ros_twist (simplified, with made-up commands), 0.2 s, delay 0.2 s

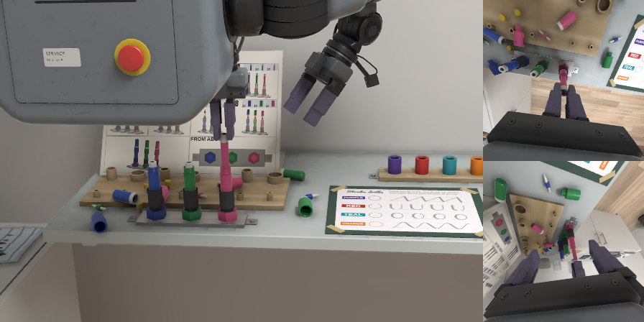R 468 -214 200, -30 54 -79, -88 -48 0, 94. L 364 -75 187, 1 0 -100, 3 -100 0, 14. Base. Camera -1018 -364 621, 93 17 -33, 17 -98 -4

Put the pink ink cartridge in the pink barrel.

right_twist: {linear: {x: 0.000, y: 0.000, z: 0.000}, angular: {x: 0.00, y: 0.00, z: 0.00}}
right_gripper: {position: 0.094}
left_twist: {linear: {x: 0.000, y: 0.000, z: -0.107}, angular: {x: 0.00, y: 0.00, z: 0.00}}
left_gripper: {position: 0.009}
cmd_vel: {linear: {x: 0.000, y: 0.000}, angular: {z: 0.00}}
